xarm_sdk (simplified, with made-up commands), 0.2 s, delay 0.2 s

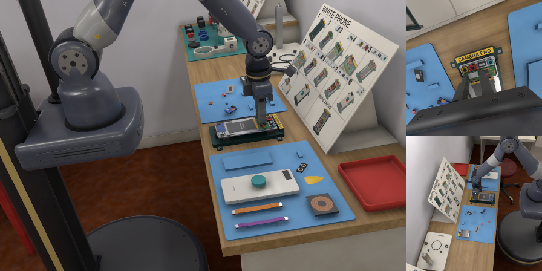R 511 15 42, 1 1 -100, 0 -100 -1, 26. Base. Camera 316 -914 593, 2 85 -53, 99 -10 -12
arm.set_servo_cartesian([511.4, 15.4, 41.5, -179.6, -0.6, 0.0])
arm.set_gripper_position(200)
base.move(0.0, 0.0, 0.0)

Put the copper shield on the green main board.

arm.set_servo_cartesian([500.2, 32.8, 64.1, -179.7, -0.7, 5.3])
base.move(0.0, -0.1, 0.0)
